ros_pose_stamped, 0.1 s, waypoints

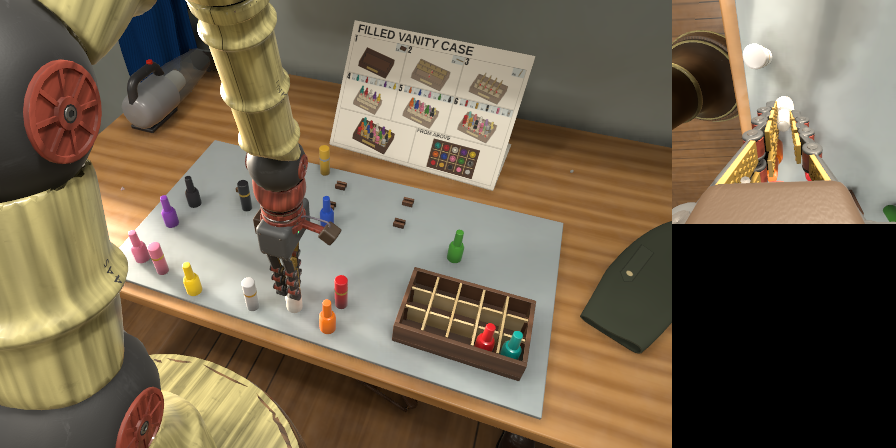R 443 88 81, 0 0 -100, 100 10 0, 14. Base. Camera -22 -247 820, 61 32 -72, 45 -89 -1
pose: {position: {x: 0.4429, y: 0.0884, z: 0.0810}, orientation: {x: 0.671, y: 0.741, z: 0.002, w: 0.000}}
gripper: {position: 0.0145}
base: {forward: 0.0000, left: 0.0000, turn_left: 0.000}

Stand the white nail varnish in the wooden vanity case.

pose: {position: {x: 0.4438, y: 0.0845, z: 0.1157}, orientation: {x: 0.673, y: 0.740, z: -0.001, w: 0.002}}
gripper: {position: 0.0004}
base: {forward: 0.0005, left: 0.0002, turn_left: 0.000}
